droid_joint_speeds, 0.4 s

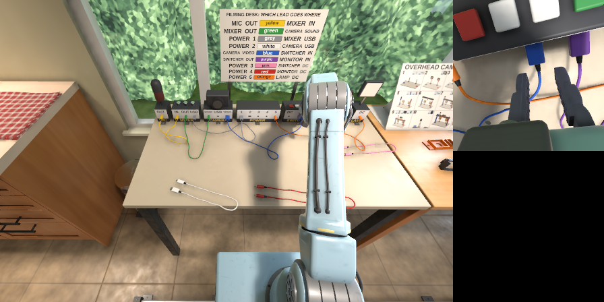R joints 6 57 -17 65 14 50 -43, 759 -165 873, 33 -1 -94, -2 -100 0, 29. Torso joints 484. Base. Head 0 49. Camera 19 185 1469, 66 0 -75, 0 -100 0

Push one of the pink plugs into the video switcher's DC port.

[-0.20, 0.03, -0.49, -0.08, -0.16, 0.59, 0.89, 0.64, 0.000, 0.000, 0.000, 0.000, 0.00, 0.00]
